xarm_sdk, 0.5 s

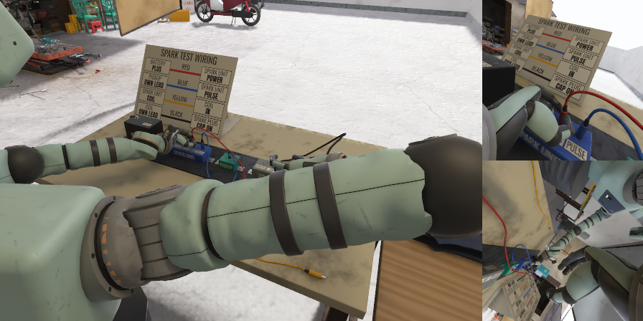R 408 -425 181, 92 31 -26, -32 95 0, 36, tips 12 15 104, 18 64 105, 3 64 105. L 685 -161 53, 31 -82 -48, -93 -36 1, 0, tips 17 -30 89, 16 -48 91, 6 -38 53. Base. Camera -166 -334 572, 82 2 -57, 3 -100 1
right.set_servo_cartesian([408.1, -425.2, 181.2, 179.4, 75.1, -161.9])
right.set_gripper_position(382)
right.move_thumb(12.3, 14.8, 104.4)
right.move_index(17.7, 63.7, 105.1)
right.move_middle(3.2, 63.6, 104.9)
left.set_servo_cartesian([684.6, -161.0, 52.8, 179.0, -61.4, -67.9])
left.set_gripper_position(5)
left.move_thumb(16.9, -30.0, 89.0)
left.move_index(15.5, -47.9, 91.4)
left.move_middle(5.5, -38.2, 52.5)
base.move(0.0, 0.0, 0.0)

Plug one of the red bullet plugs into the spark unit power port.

right.set_servo_cartesian([408.7, -425.9, 180.9, 179.4, 75.1, -162.0])
right.set_gripper_position(384)
right.move_thumb(11.7, 14.0, 104.2)
right.move_index(17.8, 64.0, 104.9)
right.move_middle(3.0, 63.9, 105.0)
left.set_servo_cartesian([683.8, -162.2, 39.4, 178.3, -61.2, -67.2])
left.set_gripper_position(0)
left.move_thumb(18.0, -50.3, 77.6)
left.move_index(19.6, -28.1, 78.0)
left.move_middle(5.5, -38.0, 51.8)
base.move(-0.1, 0.0, 0.0)
